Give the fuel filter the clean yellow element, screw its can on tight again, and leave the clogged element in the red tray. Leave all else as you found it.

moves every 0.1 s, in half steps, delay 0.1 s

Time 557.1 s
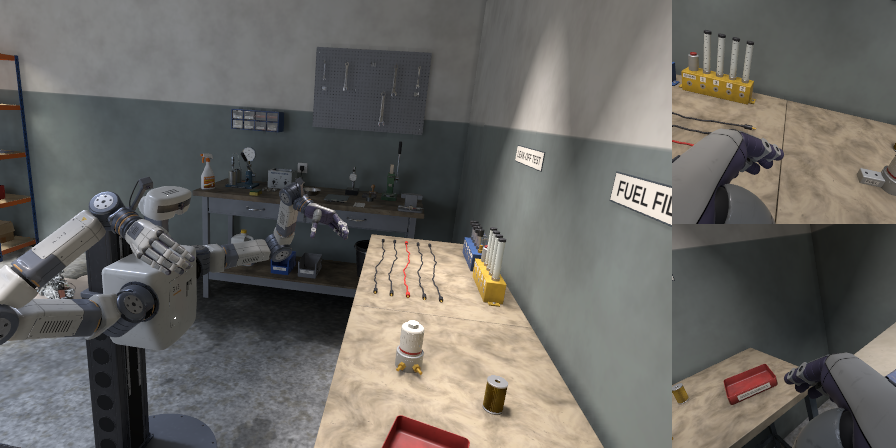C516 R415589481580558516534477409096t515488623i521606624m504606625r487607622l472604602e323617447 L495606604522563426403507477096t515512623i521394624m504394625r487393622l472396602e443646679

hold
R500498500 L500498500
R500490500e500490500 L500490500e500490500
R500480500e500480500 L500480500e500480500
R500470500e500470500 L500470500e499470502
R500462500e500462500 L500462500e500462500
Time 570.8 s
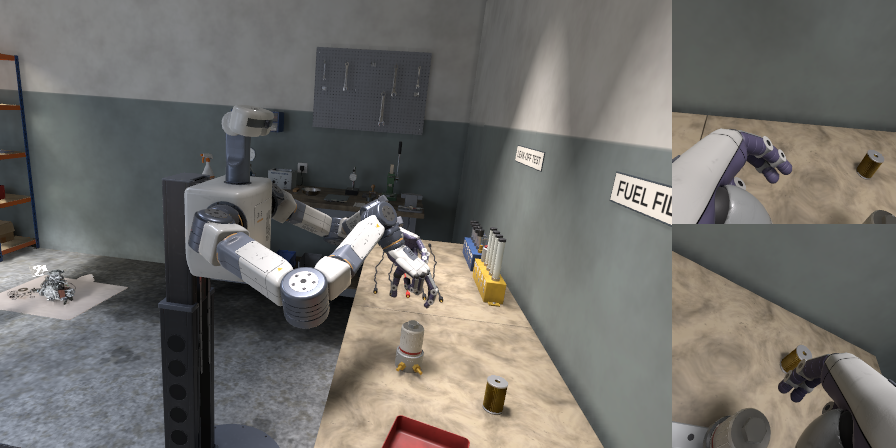C516 R551617508500600500588500453076t515501625i524592626m506592625r490540566l479539560e485597454 L557612554500564423400502502062t515491624i524415626m506415625r490460566l479461560e503620661

R500508500 L495606445502510501500e487544470
R498508499 L496600452500510500500
R498508499 L497590459500508500500
R500508500 L498582466499506502500
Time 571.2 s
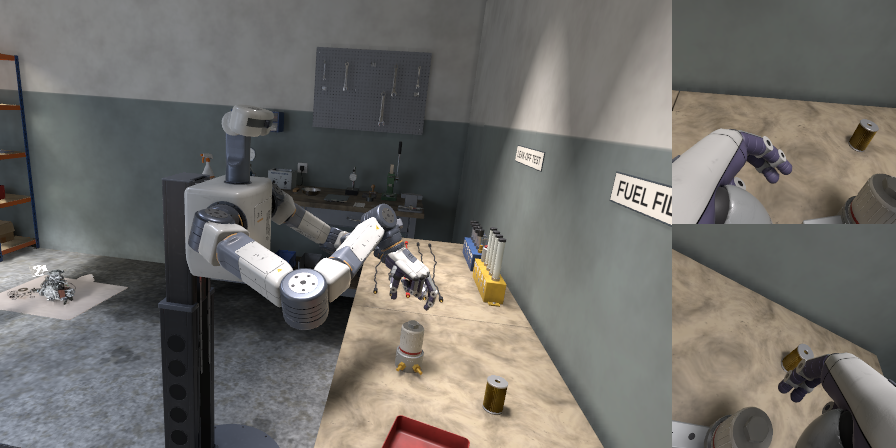C516 R551618508500600500588500453076t515501625i523592626m506592625r490540566l479539560e484598454 L556634543494564424400501509062t515492624i524415626m506415625r490460566l479461560e500630654

R500508500498498499500 L496580470499506502500
R500508500 L497568477499506502500
R500506500 L499554482
R500504500 L500530491500502500500
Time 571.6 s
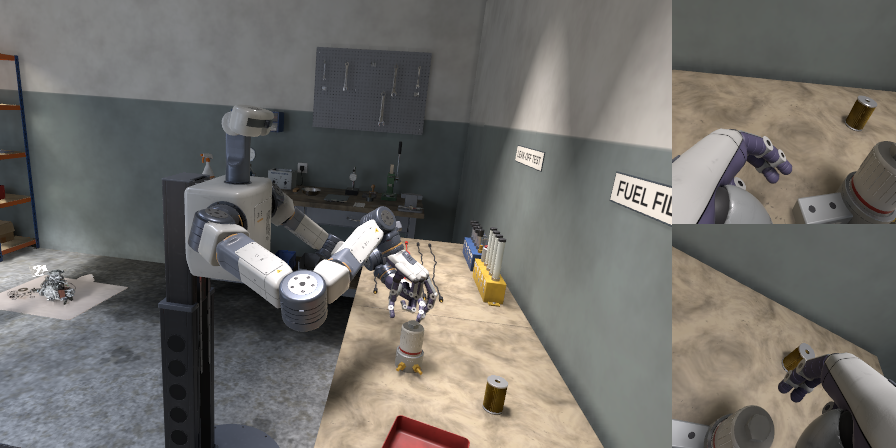C516 R551620508500600500589499454076t515501625i523592626m506592625r490540566l479539560e484598454 L555646539490564424401500513062t515492624i524415626m506415625r490460566l479461560e498635651

hold
L500500500
hold
hold
R509520495500522500500t500502500i500499500m500498500 L506508483502502501500t500497500i500501500m500501500
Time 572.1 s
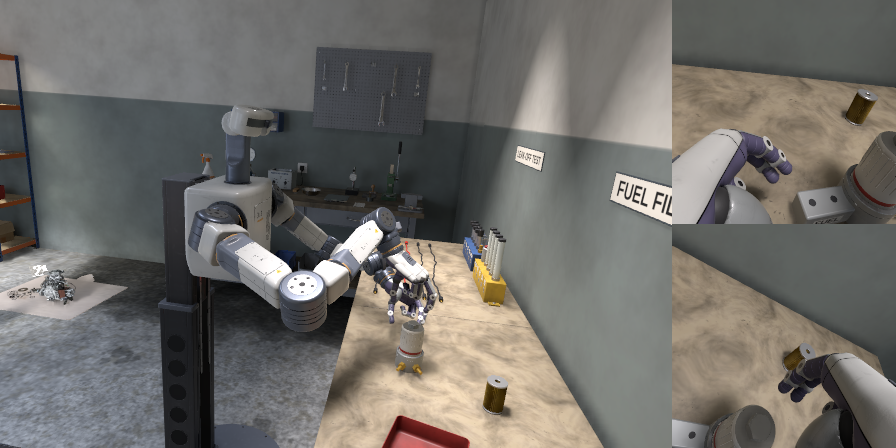C516 R551620508500600500589499454076t515501625i523592626m506592625r490540566l479539560e484598453 L555649538490564424401500513062t515492624i524415626m506415625r490460566l479461560e497636650

R516540490502542501500t500511500i500495500m500494499r500501498l500500498e518508524 L511516466t501487499i499506500m500506499r500500498l500500498
R518560489502550501500t500504500i500499500m500498500r499500500l500499500e520504524 L515524454t500495500i500505500m501505500r499500500l500500499
R516562490500542500500t501516499i500492500m500492499r500500498l500500498e513498515 L511530457t500496500i500505500m501505500r500500501
R510562493500528500500t500497500i500500499m501501501r500500501l500500501e507506510 L502534461t500497500m500502500r500500501
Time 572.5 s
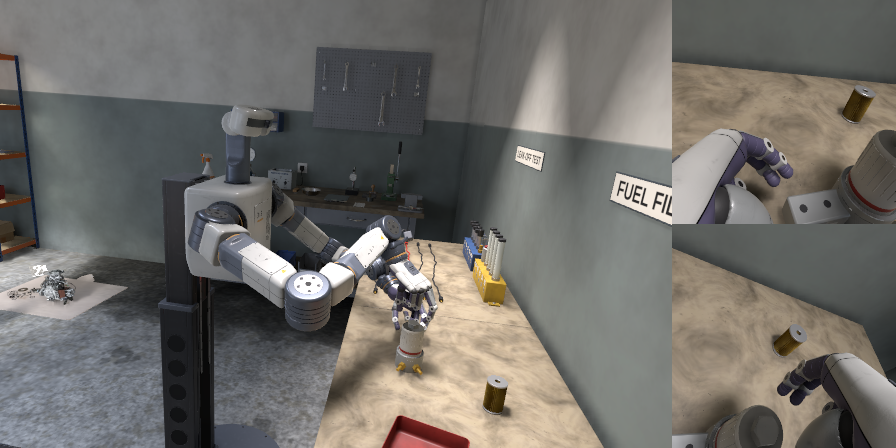C516 R554629506500600500573500432063t515510625i523588626m506587625r490540565l479539559e487599457 L557653531489564424401500514049t515484624i524420626m507420625r490460566l478461559e499637643

R503556497e498516504 L497532468t501484498i499507499m500507499r500500498l501500499
R500546500500504500500i500503500e496518500 L496528474t500496500i500503500m500503500r500500499l501500500
R498534499 L498524479t499504500i501500500m500501500r500500501l500500501
R500520500 L500516487t499509501m500498501r500500501l500500501
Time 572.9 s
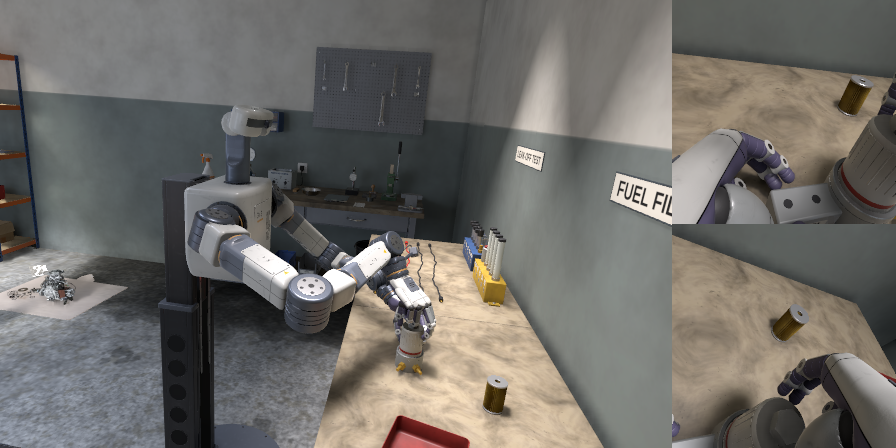C516 R554638505500600500569500427068t515506625i524589625m507589626r490540566l478539560e486602458 L557659526489564424401500514039t516478624i524424625m506424625r490460565l479461559e498640638

R500512500t500504499i500495500m500495499 L499510493t499498500i500505500m500504500
R500504500t500504500 Lt500496500i500505500
Rt500504500i500495500m500495500 Lt500495500i500505500m500505500
Rt500505500i500495500m500495500 Lt500496500i500505500m500505500
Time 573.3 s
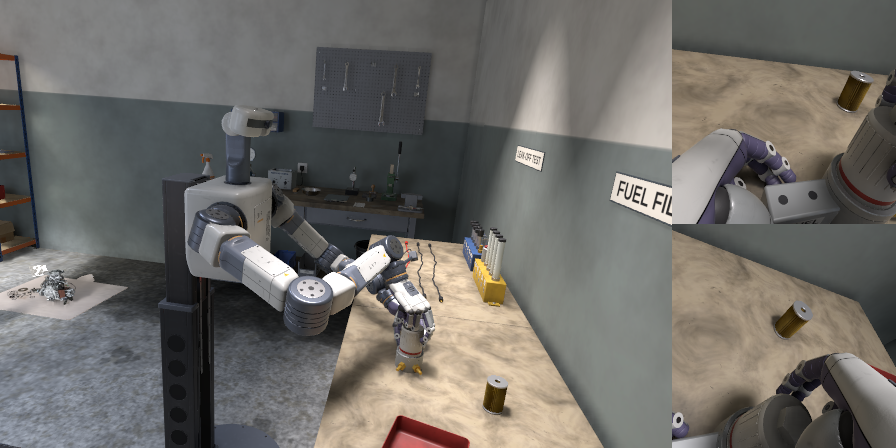C516 R554640505500600500569500427061t515509624i523584625m507584625r490540566l478539560e486603458 L557660525489565424401500514036t515478624i524428625m506427625r490460566l479461559e498641637

Ri500495500m500495500 Lt500496500i500505500
Rt500504500i500495500m500495500 Lt500496500i499500500m500499500
Rt500499500i500495500m499500500 Lt500494499i499503499m500502499
Rt501512499i500495500m500495499r500500499l501500499 Lt502481495i499509497m499509497r500500498l500500498
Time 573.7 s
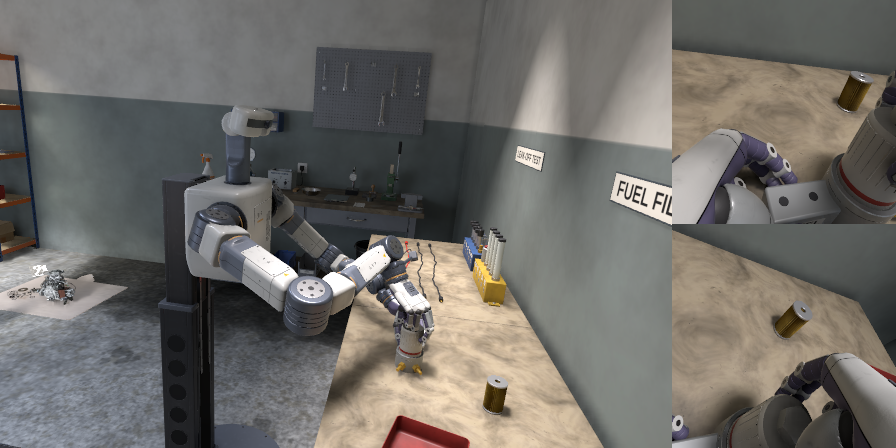C516 R554640505500600500569500427054t515511624i524580625m507580625r490540566l478539560e486603458 L557660525489565424401500514032t515476625i524430626m506429625r490460566l479461559e498641637

Rt502526496i499489498m500489497r500500497l501500497 Lt503471489i498517495m499516494r500500497l501500497
Rt503536491i498484497m500483495 Lt503468488i498517495m499516494r500500497
Rt502535492m499484496r500500497l501500497 Li498518495m500516494r500500497l501499497
Rt502536491i498482497m499482496r500500497l501500498 Lr500500497
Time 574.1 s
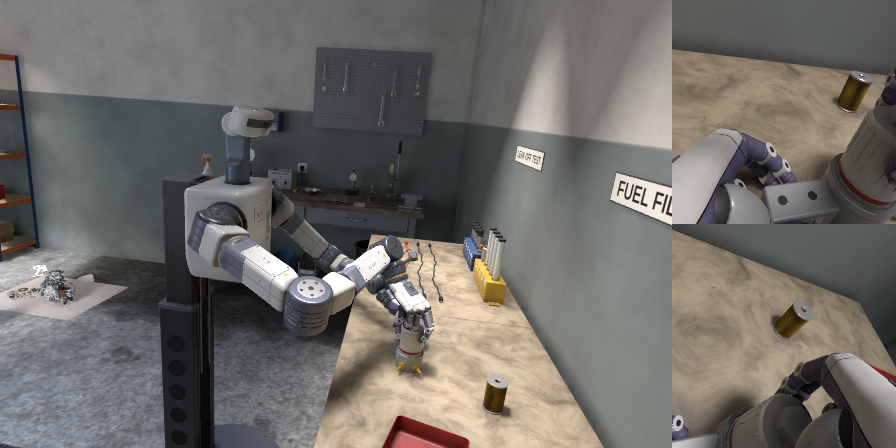C516 R554640505500600500569500427051t516513624i524579625m507579625r490540563l479539557e486603458 L557660525489565424401500514028t515474624i523431625m506431625r490460563l479461557e498641637

R501500498500494500500t502535491l500500498 Lr500500497l500500498
R501500498500486500500r500500497l500500498 L500500500m499516494r500500497l500500498
R498502499500476500500 L500502500
R498504499500468500500i499482497m500483495r500501497l500501498 Lt503468488r500499497l500499498
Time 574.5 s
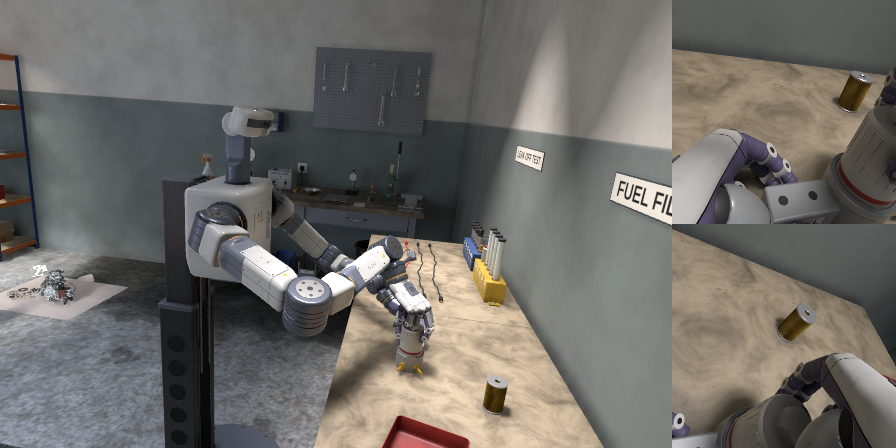C516 R554640505500600500574500433051t517514624i523579625m506579625r490540560l479539554e485603456 L557660525489564424401500514028t515474624i524431625m507431625r490460559l479460553e498641637

R498504499500462500500
R499504502500458500500t496534491i499480496r500501498l500501498
R498504504500456500500 L500502500t502467487m499514495r500499499l500499499
R498504504502454501500t492533491r499501499l500501499 L500502500500502500500
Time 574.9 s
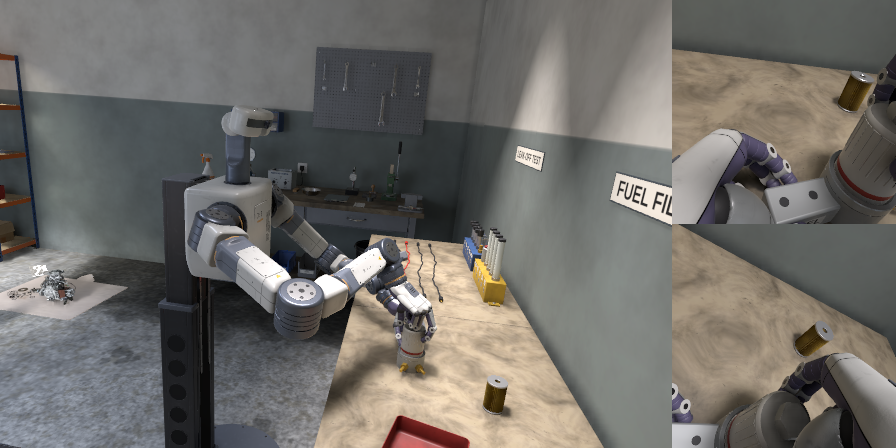C516 R554640505500600500586499450050t522515624i523581625m505579625r490541557l479541552e482602452 L557660525489565424401500514028t516475625i524432625m506433624r490459557l479459552e498641637

R496504505501452503500
R496504505501448503500t490533491r499501499l500501499e471490471 Li498515496m500512496r499499499
R496502505500454500500
hold
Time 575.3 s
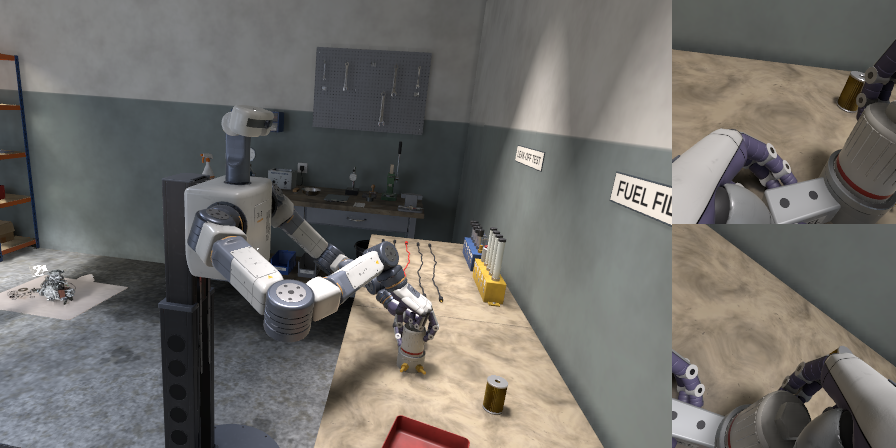C516 R554640505500600500598500480050t517515624i523581625m505580625r490542556l478542551e476601446 L557660525489564424401500514028t517476625i523432625m506433624r490458556l478458551e498641637

R497504503502488501500
hold
hold
R499502497499470502500t503533492i499481497m500481495r500501499
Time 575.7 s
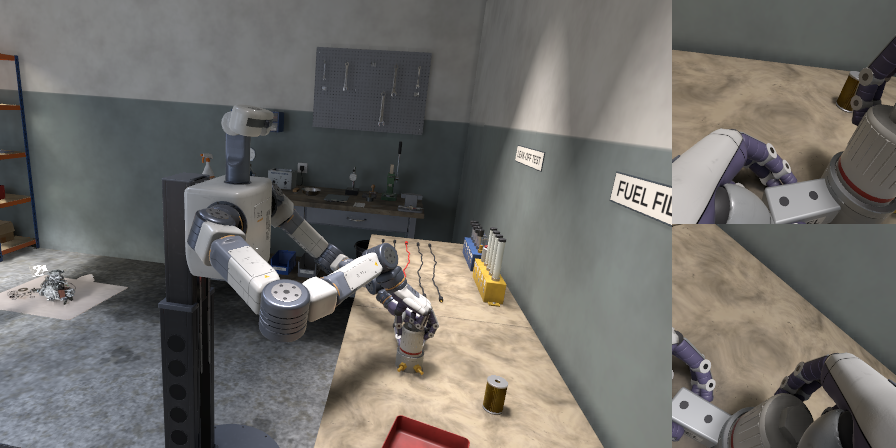C516 R554640506500600500599500485050t510514624i524579625m506580625r490542556l478542551e475601446 L557660525489564424401500515028t516475624i523432625m507432625r490458556l478458551e498641637

R501502498499438502500 Lt501467487i499516495m499514495r500499499
R501502498500412500500t505534492i498482497e468480470
R502502496500402500500
R503502497500400500500
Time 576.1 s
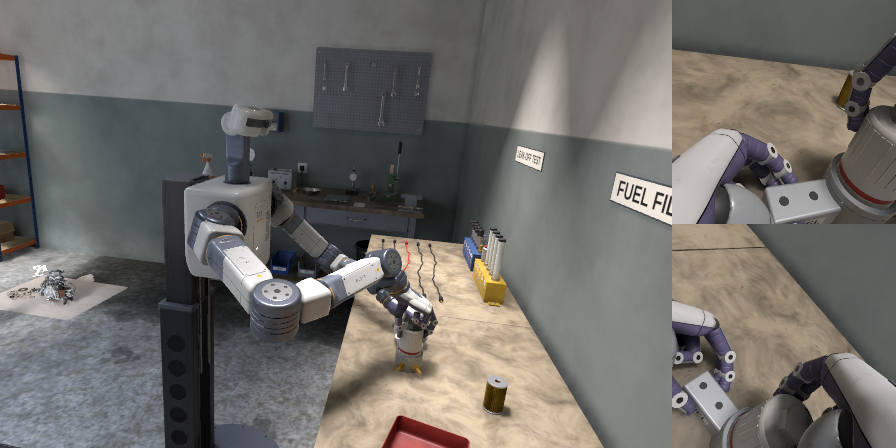C516 R554640505500600500597500525050t511513624i525578625m507579625r490543556l478542551e471599442 L556660525489564424401500515028t516475624i524432625m507432625r490457556l478458551e498641637

R503502497502400501500
R503502499502400501500t504535492
R503502499502396501500
R503502499500390500500
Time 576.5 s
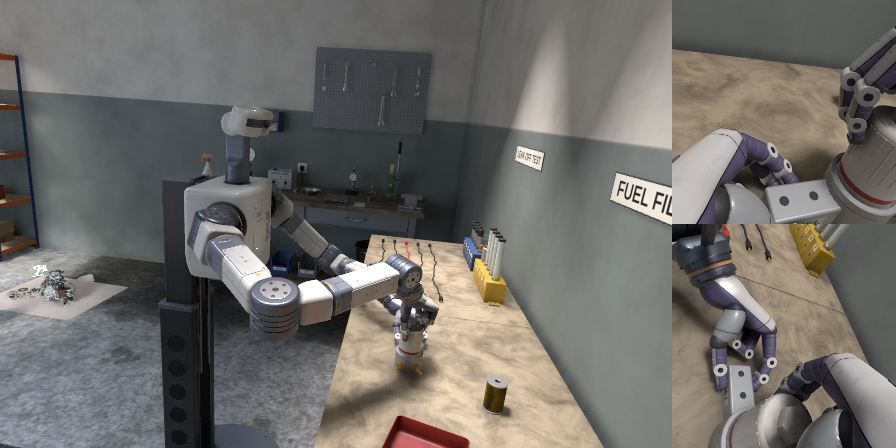C516 R554640505500600500563501578051t513513624i524579625m507579625r490543556l478542551e471598442 L556660525489564424401500515028t516475624i525432625m507432625r490457556l478458551e498641637

R503500499500384500500e567500560
R503500499500378500500t504535491
R503500499500374500500e586478590
R502500501499376502500
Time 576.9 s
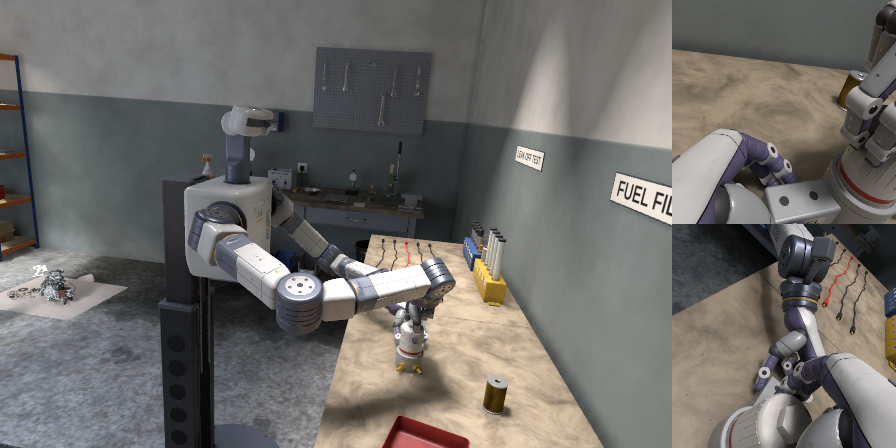C516 R554640505500600500492500600051t514513624i524579625m507579625r490543556l478542551e482599452 L557660525489564424401500515028t516475624i525432625m507432625r490457556l478458551e498640637

R500500500499376502500
R500500500499378502500e568462611
R500500500500390500500e555456596
R499500502500404500500e541442578
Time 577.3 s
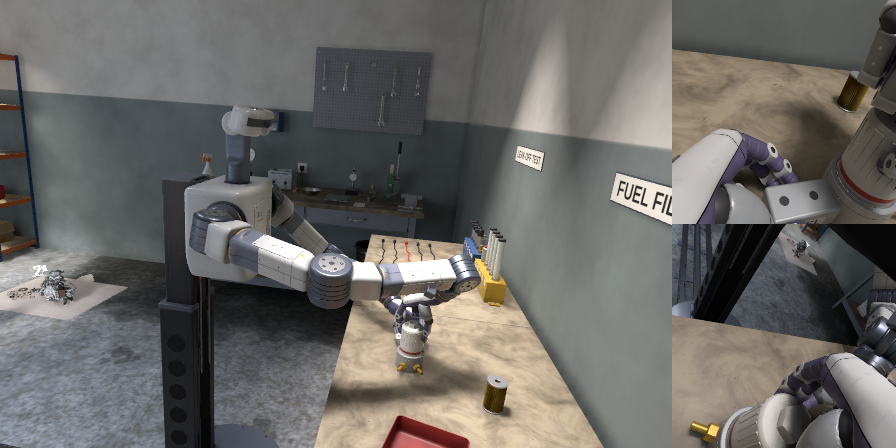C516 R554640505500600500418500557051t514513624i524579625m507579625r490543556l478542551e499591476 L557660525489564424401500515028t516475624i525432625m507432625r490457556l478458551e498641637

R500500500500414500500e528432564
R499498497498416499500e521432556 Le505496504
R501498498498422499500t503529494i498485498m500487497e511450543
R500498500500444500500t501511499i499494499m500495499
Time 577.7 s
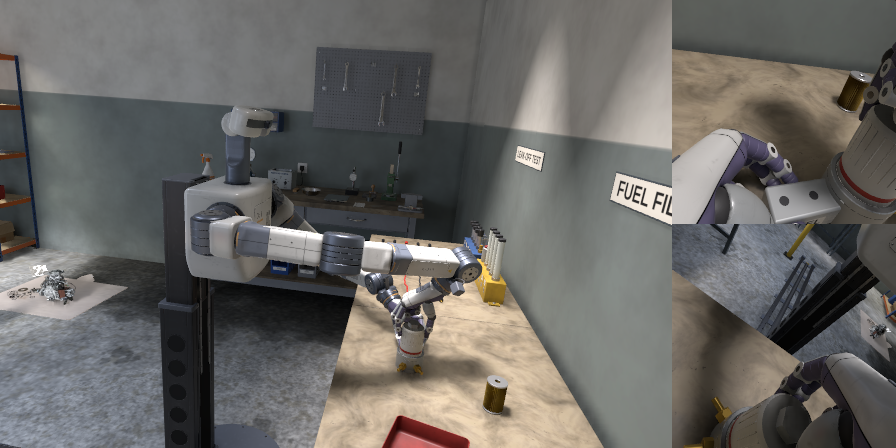C516 R554639505501600500400501506051t514513624i524579625m507579625r490543556l478542551e503580486 L557660525489564424401500515028t516475624i525432625m507432625r490457556l478458551e498640637

Rt500499500i500501500m500501500
R501500498500492500500t499497500i500503500m500503500
R501500498t499496500i500504500m500505500
Rt500494500i500507500m500507500r500499502l500499501
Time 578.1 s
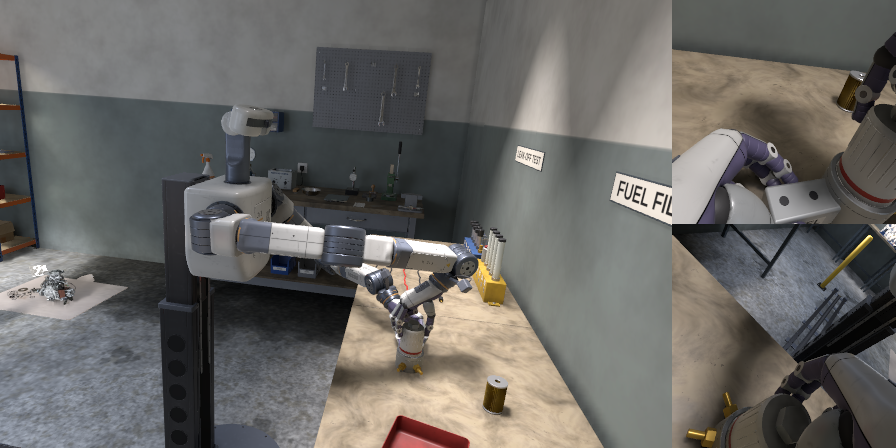C516 R554639505500600500400500494057t514510624i524582625m507582625r490543556l478542551e504579488 L557660525489564424401500515028t516475624i525432625m507432625r490457556l478458551e498640638

Rt500497500i500505500m500505500r500498506l501498505
Ri500501500m500501500r500499504l500498504
R500500500500514500500t500501500r500499507l501499506
R500500500500544500500e497500488
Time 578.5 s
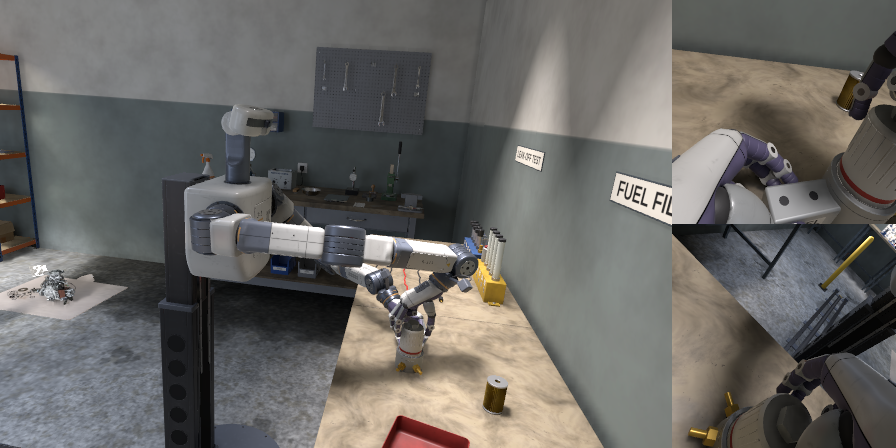C516 R554639505500600500400500496064t514507624i524586625m507586625r490541561l478540555e504579488 L557660525489564424401500515028t516475624i525432625m507432625r490457556l478458551e498640638

R500502500500578500500t501501500r500499505l501499504
R501502498500604500500r500500502l500500502
R501502498502616501500l500500501e466502412
R501500498502624501500t500501500
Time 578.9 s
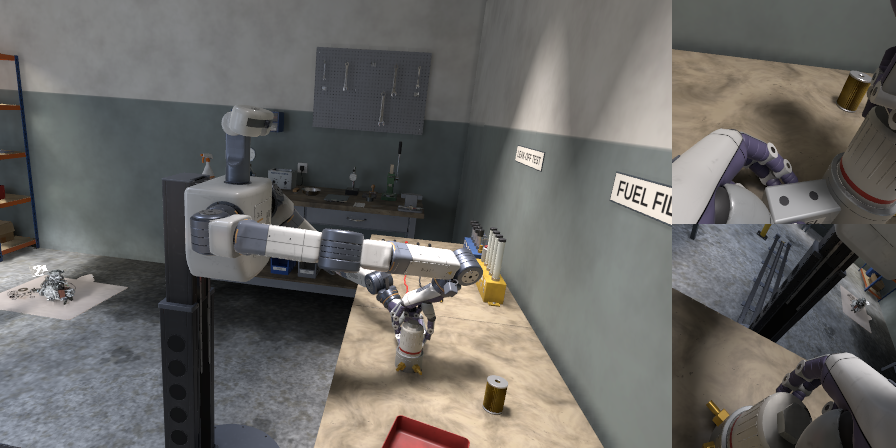C516 R554640505500600499410501544063t515508624i524585625m506586625r490540566l479539559e502580482 L557660525489564424401500515028t516475624i525432625m507432625r490457556l478458551e499640638

R500498500500624500500
R500498500501626498500e427482381
R500498500501626498500
R498500499503626499500e415468402
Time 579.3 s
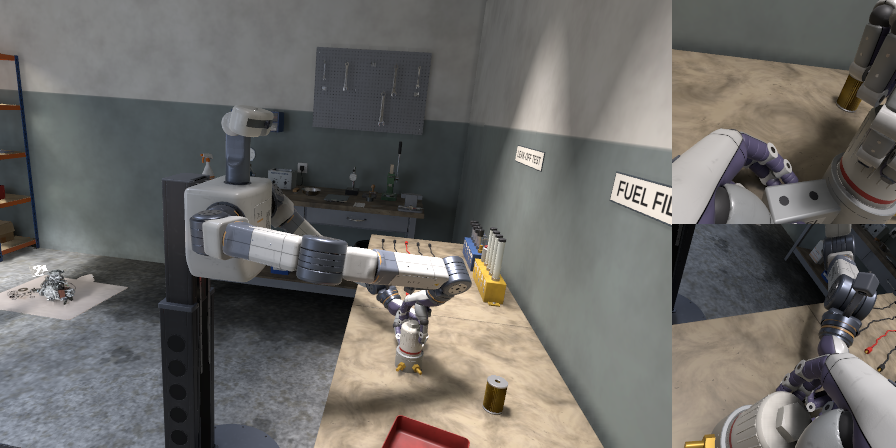C516 R554640505500600498481501598062t515508624i524585625m506586625r490540566l478539559e488577456 L557660525489564424401500515028t516475624i525432625m507432625r490457556l478458551e499640638

R499498502503622499500 Lt500467487
R499498502501612498500e435446446
R499500502501602498500e454426475
R501500503501584498500
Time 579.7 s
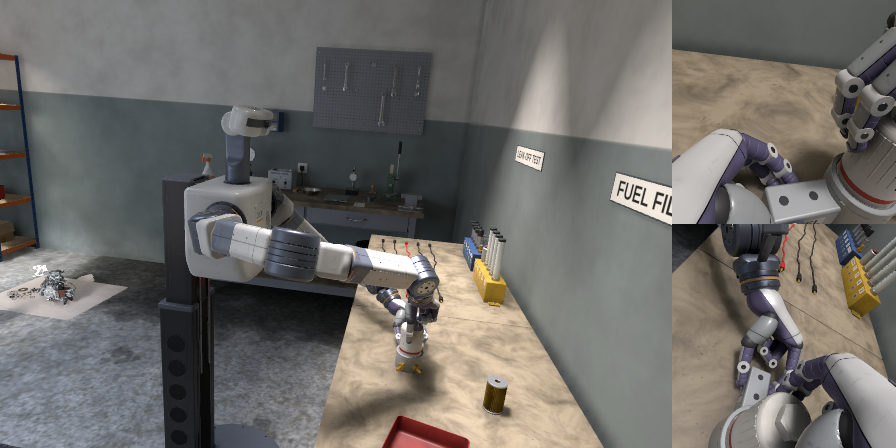C516 R554639505499600499546501589062t515508624i524585625m506586625r490540566l478539559e478571446 L557660525489564424401500515028t515474624i525432625m507432625r490457556l478458551e499640638

R501500503501566498500
R501500503501554498500
R500500500500552500500
R500500500500550500500e512410560
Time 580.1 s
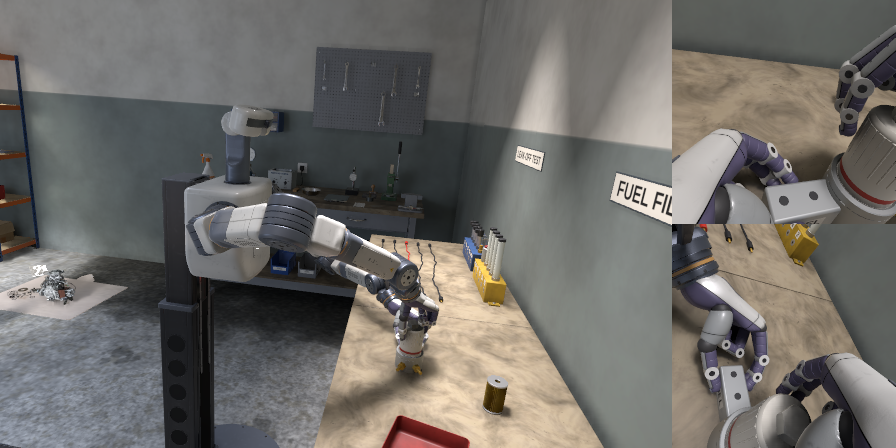C516 R554640505500600500582500558062t515508624i524585625m506586625r490540566l478539559e475552450 L557660525489564424401500515028t515474624i525432625m507432625r490457556l478458551e499640638

R499500502499550502500e512434552
R499500502499548502500e508468530
R500500500500548500500e503498503
R503500499501546498500e502518490
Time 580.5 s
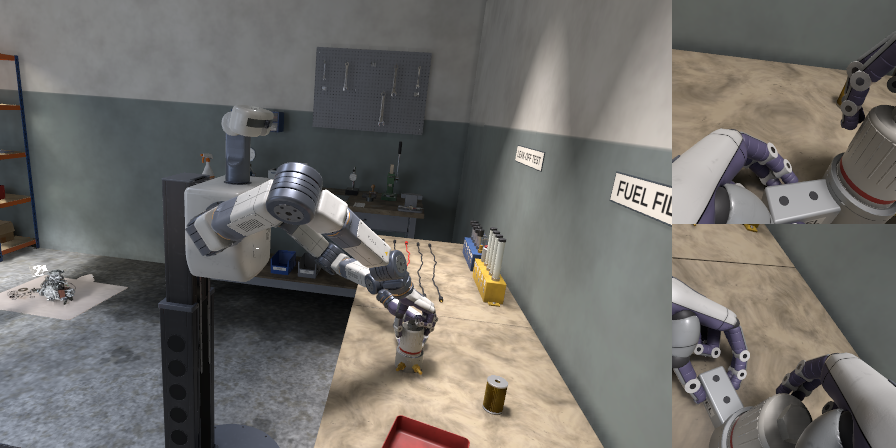C516 R554639505499600499594501533062t515508624i524585625m506586625r490540566l478539559e477544457 L557660525489564424401500515028t515474624i525432625m507432625r490457556l478458551e499640638

R503500499501548498500e504532482
R502500501500564500500e513550482
R502500501500592500500e527570488
R502500501500616500500e549566518
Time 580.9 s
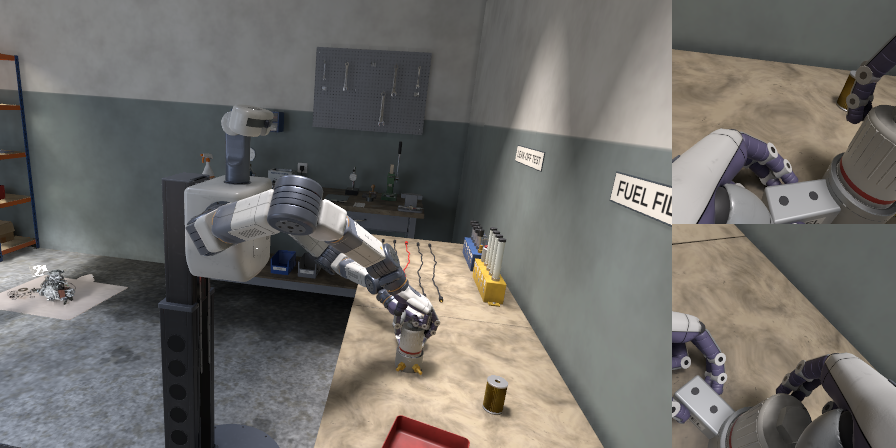C516 R554639505500600500599500488062t515508624i524585625m506586625r490540566l478539559e479553454 L557660525489564424401500515028t515474624i525432625m507431625r490457556l478458551e498640638

R503500499500624500500
R502500501500626500500e569516580
R501502503499624502500
R499502502499626502500e561516592
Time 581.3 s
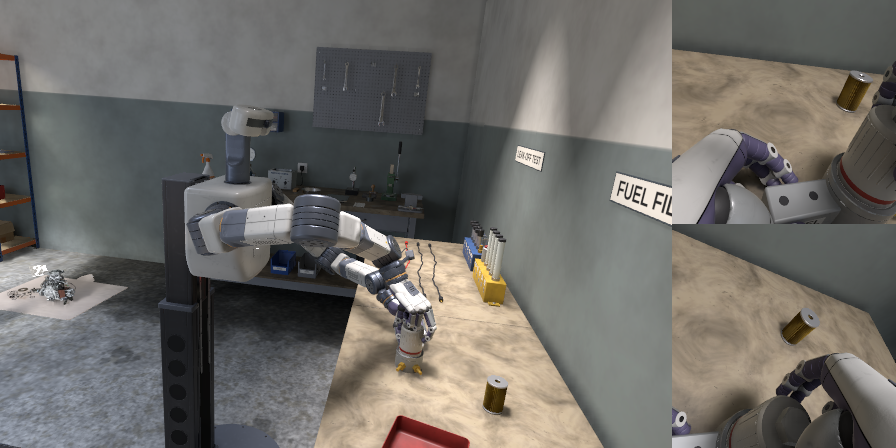C516 R554639505501600501560500420062t515508624i524585625m506586625r490540566l478539559e490559465 L557660525489564424401500515028t515474624i525432625m507431625r490457556l478458551e499640637

R500502500499626502500
R500502500499626502500e545520584
R499500502499626502500t500501500i500499500m500499500
R499500502499616502500t500505500i500495500m500495500
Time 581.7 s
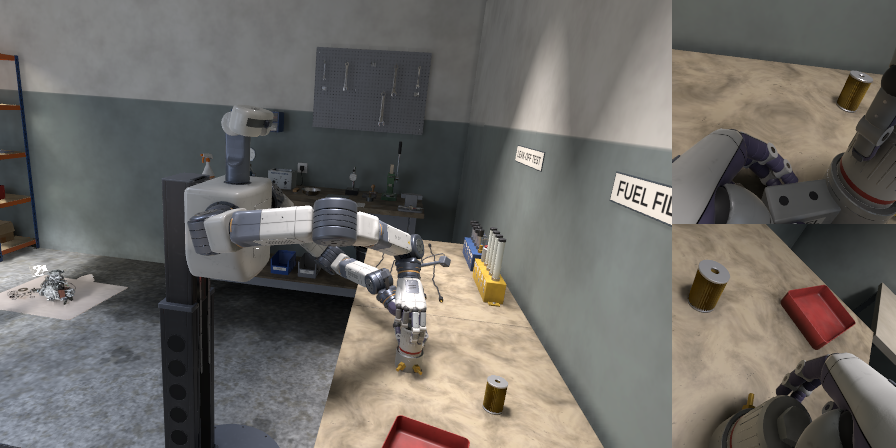C516 R554639505501600500482500402062t515508624i524585625m506585625r490540566l478539559e499563480 L557660525489564424401500515028t515474624i525432625m507431625r490457556l478458551e499640638

R499500502500600500500
R500502500500568500500t500505500i500495500m500495500
R501500498500534500500t500499500i500495500m500495500
R500500500500508500500t501507500i499497500m500496500e502500505
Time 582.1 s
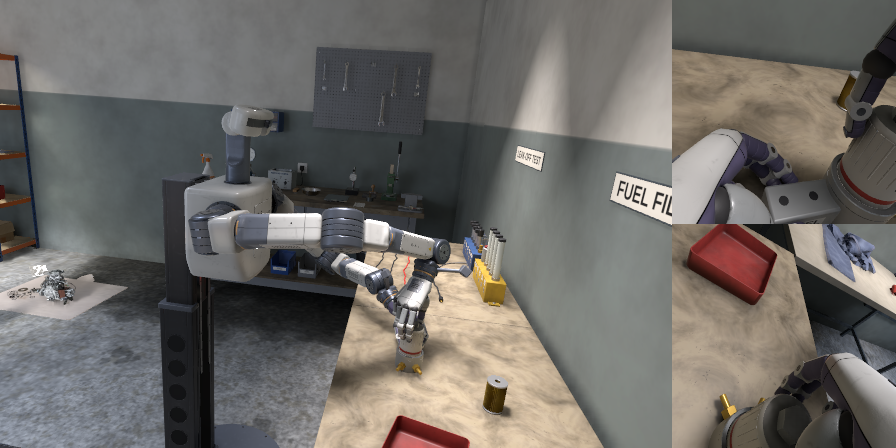C516 R554639505500600500438500422055t515511624i524581626m507581625r490540566l478539559e502569485 L557660525489564424401500515028t515474624i525432625m507431625r490457556l478458551e499640638

R502500501t502521497i499491499m499491498r500500498l501500498e500492504
R501500503500478500500t503534493i498486498m499486496r500500497
R502500501500450500500t503535491i498484497m499484495l501500497
R500500500500416500500t502535491i498481497m500481495r500500497
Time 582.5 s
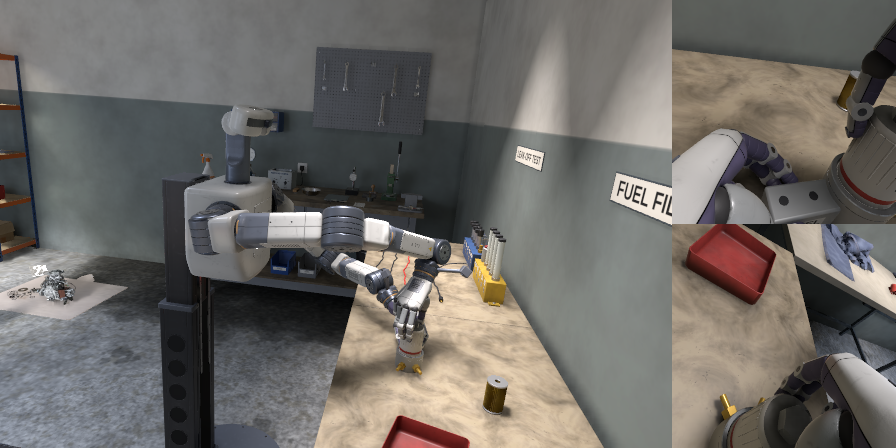C516 R554639505500600500448500415051t516514624i523580625m506580625r490540563l479539557e502567485 L557660525489564424401500515028t515474624i525432625m507431625r490457556l478458551e499640638

R500500500500394500500r500500497l501500498e474456455
R498500499500382500500l500500498
R500500500500378500500r500500497l500500498
R500500500500376500500e453466425
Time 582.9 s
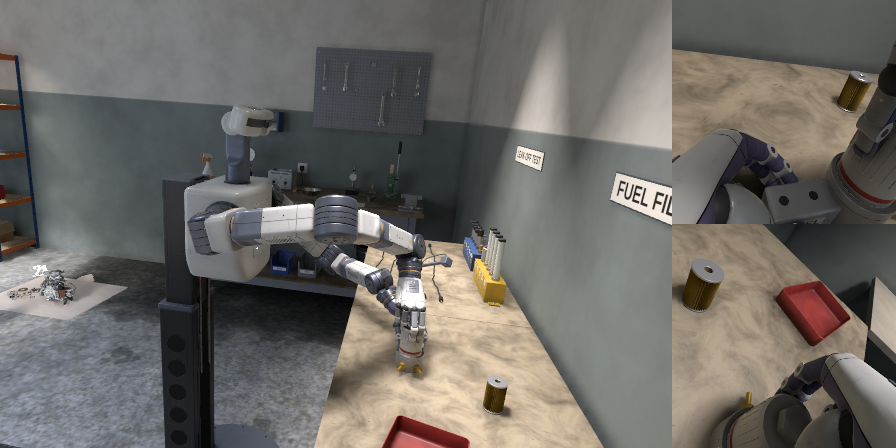C516 R554639505500600500518500402051t516514625i523579626m506580625r490540560l479539555e496560475 L557660525489564424401500515028t515474624i525432625m507431625r490457556l478458551e498640638

R500500500500374500500t500535490m500482495r500501497l500501498
R498500499500374500500e438480414
R500500500500374500500
R500500500502378501500r500501498l500501498e430522404
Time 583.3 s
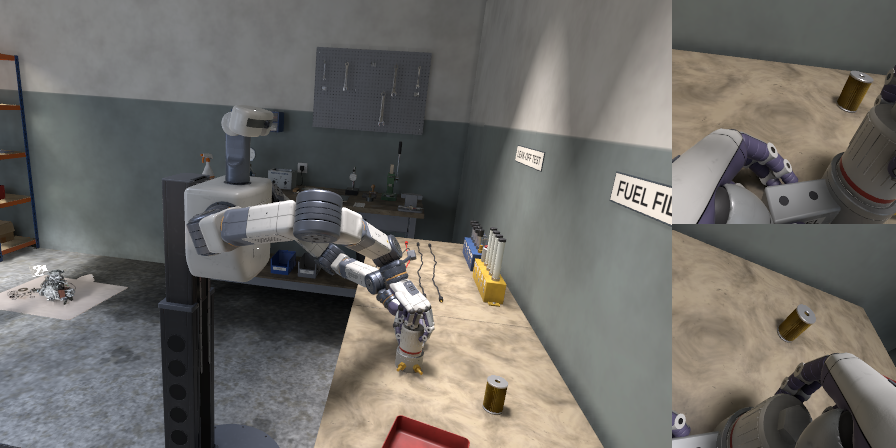C516 R554639505500600500584500446051t516514624i523579626m506580625r490541558l479540553e486556460 L557660525489564424401500514028t515474624i525432625m507431625r490457556l478458551e499640638

R501500498502380501500
R501500498500390500500
R501500498501408498500i499482497r499502499l500501500
R503500499502422501500
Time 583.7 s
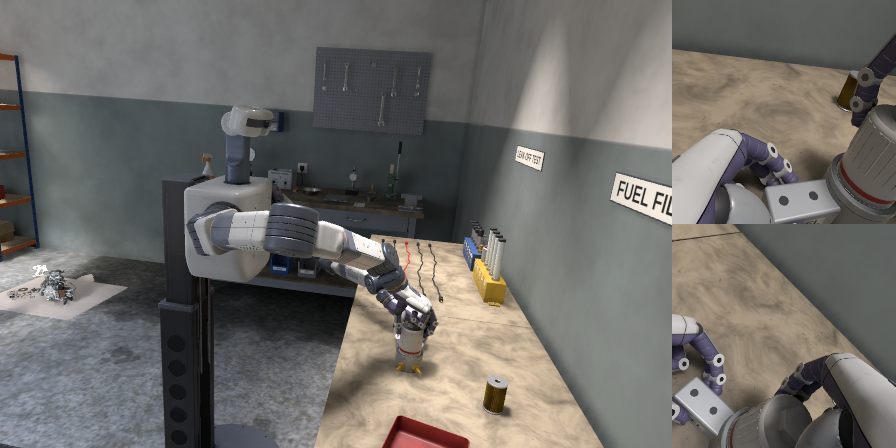C516 R553639506500600499599500515051t515514624i524579626m506580625r490542556l478541551e475561447 L557660525489564424401500515028t515474624i525432625m507431625r490457556l478458551e498640638

R503500497502428501500
R503500497500430500500e490534482
R503500497500430500500e494564480
R503500497500430500500e498584481
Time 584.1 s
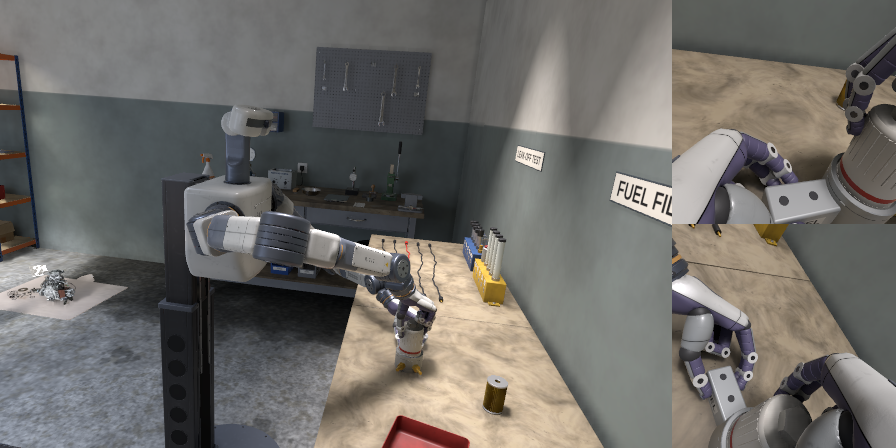C516 R554639505500600499585501553051t515514624i524579626m506580625r489543556l478542551e473564444 L557660525489564424401500515028t515474624i525432625m507431625r490457556l478458551e499640638

R503500497502426501500
R503500499500420500500
R503500499500410500500
R503500499500398500500
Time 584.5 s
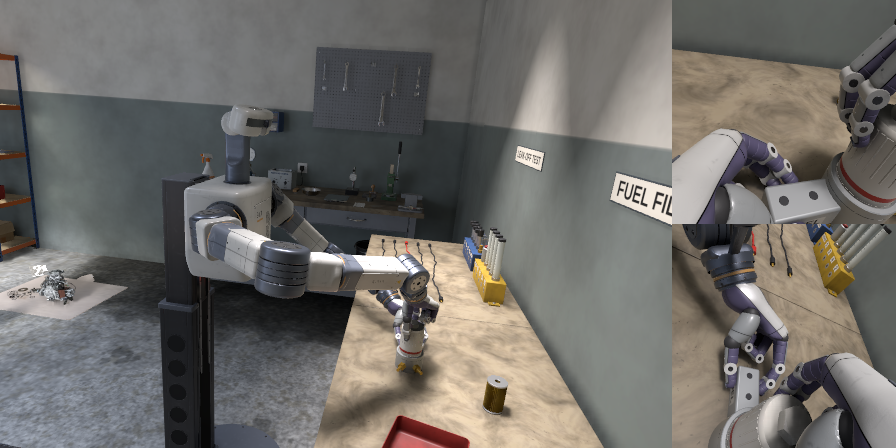C516 R554639505500600499543500590051t515514624i524579626m507580625r489543556l478542551e476579443 L557660525489564424401500514028t515474624i525432625m507431625r490457556l478458551e498640637

R503500499499386502500e569530565
R502500501499378502500
R502500501499374502500
R502500501499372502500e585502616
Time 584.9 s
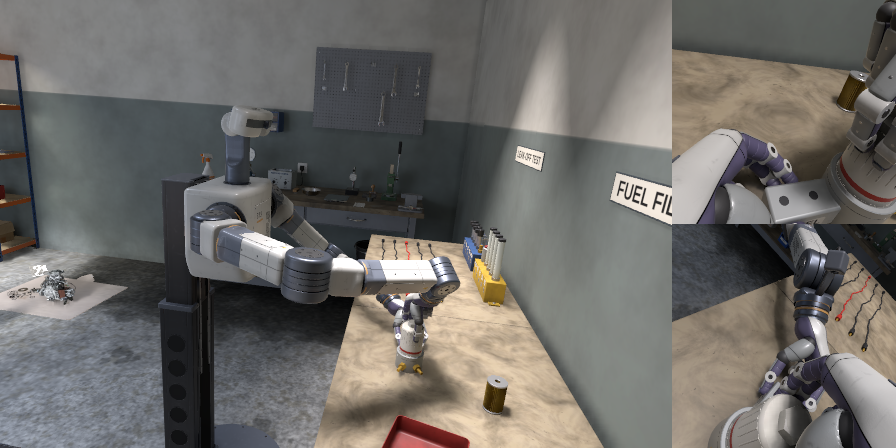C516 R554639505501600500479501598050t515514624i524579626m507580625r489543556l478542551e485584453 L557660525489565424401500514028t515474624i525432625m507431625r490457556l478458551e499640637

R502500501499372502500 Le499498502
R502500501497374501500
R501500503497374503500
R499500502497386503500e534478593 Le499498502
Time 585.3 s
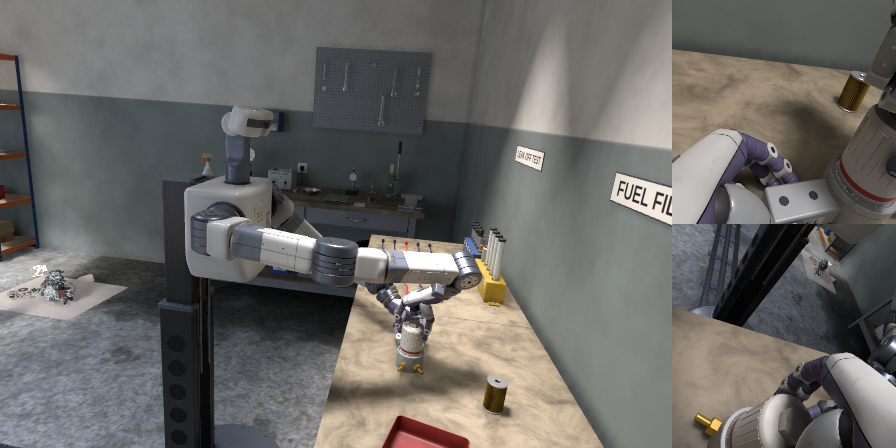C516 R554639505502600501414501551050t515514624i524579626m507580625r489543556l478542551e499583474 L557660525489564424401500514028t515474624i525432625m507431625r490457556l478458551e498640637

R499500502497400503500t500532493i498484497m500484496e522462572
R500500500497430501500t499515498i499493499m500493499
R497500501497464501500t500499500i500501500m500501500
Rt500498500i500503500m500503500
